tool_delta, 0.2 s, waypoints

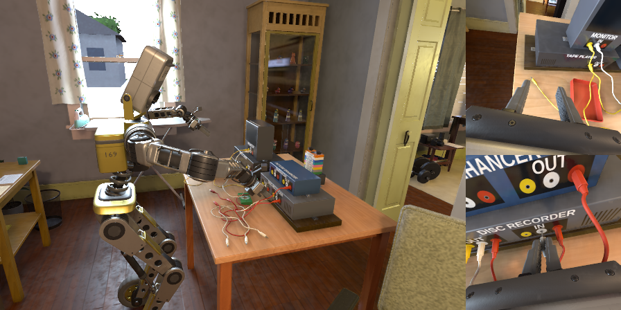R 172 549 1104, 70 68 22, 30 0 -95, 9. L -145 410 1677, 76 64 6, 8 0 -100, 47. Base. Camera 1409, 1 31 95, 100 -2 0

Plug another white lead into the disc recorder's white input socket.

R504500504500500500491 L500500500 B500500500
